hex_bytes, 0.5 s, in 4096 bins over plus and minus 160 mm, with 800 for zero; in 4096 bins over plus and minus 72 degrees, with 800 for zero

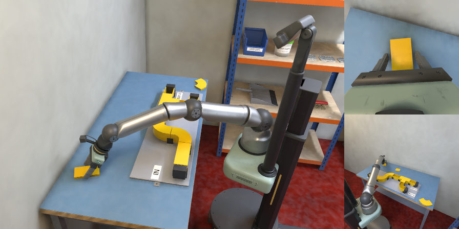R -347 960 929, -54 84 -12, -22 0 98, 74. Base. Camera 980, 2 58 82, 100 -3 0

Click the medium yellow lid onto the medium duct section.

7F47FA8118008008008E5800800800
